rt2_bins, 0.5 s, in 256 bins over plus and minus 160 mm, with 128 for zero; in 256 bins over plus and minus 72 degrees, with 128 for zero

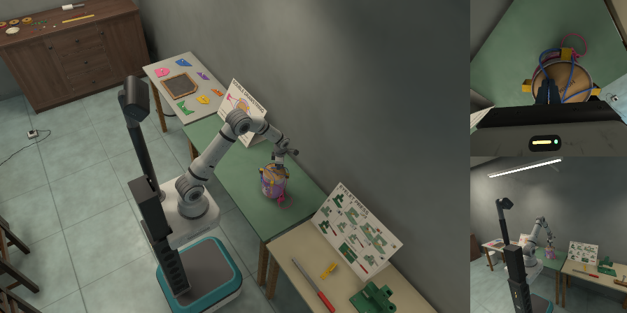R 603 3 200, 1 0 -100, -61 -80 -1, 3. Base. Camera -224 -936 1718, 33 57 -76, 86 -52 -2

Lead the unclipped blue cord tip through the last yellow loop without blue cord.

0 165 126 138 115 139 118 254 128 128 128
